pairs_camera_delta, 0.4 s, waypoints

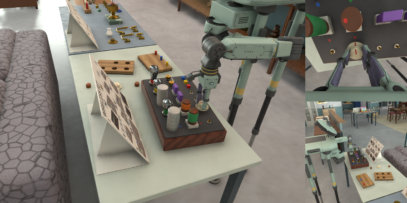R 213 3 1033, -3 80 60, -12 -60 79, 32. Base. Camera 727, 3 -80 -60

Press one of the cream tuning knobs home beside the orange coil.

position x=+0 y=+7 z=+5 rotation rx=+0.0 ry=-0.3 rz=-0.2 grip=-11 | base forward=+0 left=+0 turn_left=+0.0
